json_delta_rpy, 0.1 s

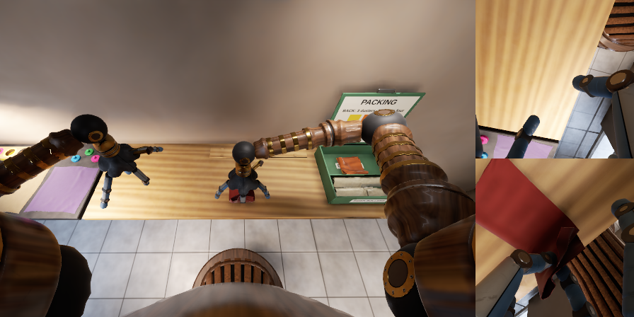R 429 -20 79, -15 0 -99, -99 0 15, 0, tips 0 -9 178, 115 0 177, 0 10 177, -116 0 177. L 461 414 207, 0 -1 -100, -50 -86 0, 79, tips 0 50 179, 146 0 157, 0 -49 179, -146 0 157. Base. Head 0 56. Camera 107 3 871, 56 0 -83, 0 -100 0

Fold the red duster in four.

{"right": {"position": {"x": 8.5, "y": -0.4, "z": 0.1}, "rotation": {"roll": -0.2, "pitch": 1.2, "yaw": 0.0}}}
